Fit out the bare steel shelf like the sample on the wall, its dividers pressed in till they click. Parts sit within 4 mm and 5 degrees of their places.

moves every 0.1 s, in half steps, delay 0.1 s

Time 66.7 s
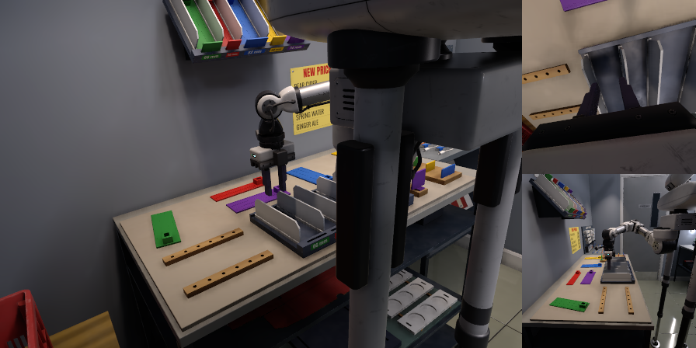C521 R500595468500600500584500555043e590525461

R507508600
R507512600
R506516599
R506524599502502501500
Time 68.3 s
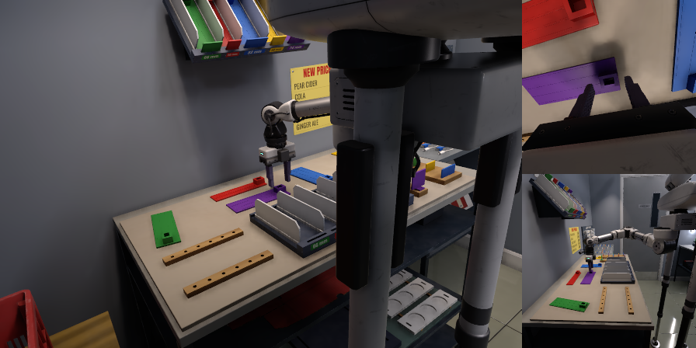C521 R504611516500600500585500553055e581539470

R500530500
R500516500
hold
hold
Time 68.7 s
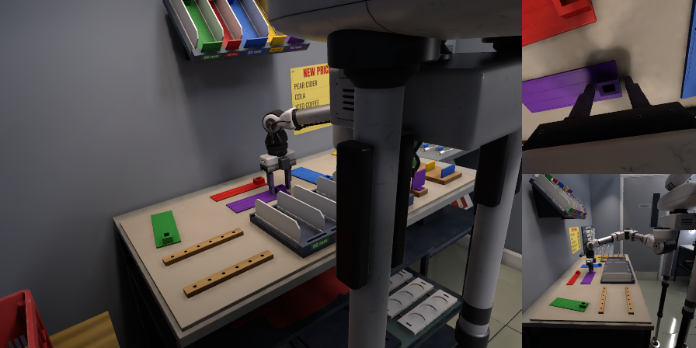C521 R504617516500600500585501552055e581543471

R500500500500500500460
R500500500500500500460
R500500500500500500460
hold
R500500500500500500460
R500500500500500500466
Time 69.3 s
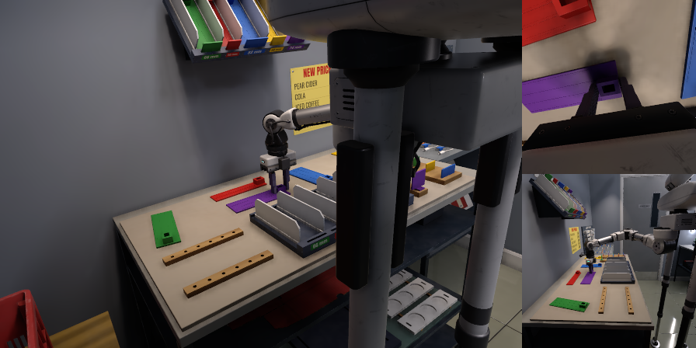C521 R504617516500600500585501552034e581543471

hold
hold
R500474500e504494497
R503450499500498500500
R510432499500490500500
